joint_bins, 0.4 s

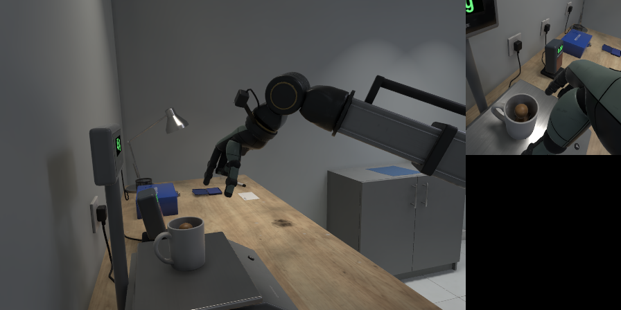R joints -55 113 119 119 -10 -71 50, 472 604 290, -9 40 -91, 98 22 0, 62, tips 15 -5 124, 15 99 125, 7 43 74, -10 40 66. Torso joints 592. Camera -137 729 449, 96 -25 -16, -26 -97 -3

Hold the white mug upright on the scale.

128 136 118 118 129 119 127 190 128 125 127 128 130 127 128 128 128 128 128 128 128
